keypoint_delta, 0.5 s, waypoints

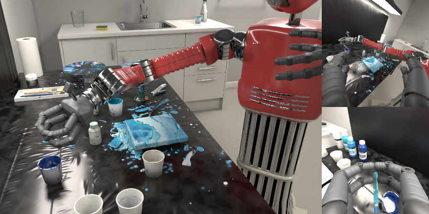R -297 366 581, -62 36 -69, -77 -13 62, 0, tips 18 -8 130, 18 5 130, -18 11 130, -18 -11 131. L 296 159 621, -82 16 55, 51 -25 82, 126, tips 18 74 147, 18 -74 147, -18 -74 147, -18 74 147. Camera 560, 0 43 90, 100 0 0

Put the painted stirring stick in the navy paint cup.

R423529514472459506476464511t500502499i500497498m500496498r500504498 L500500500
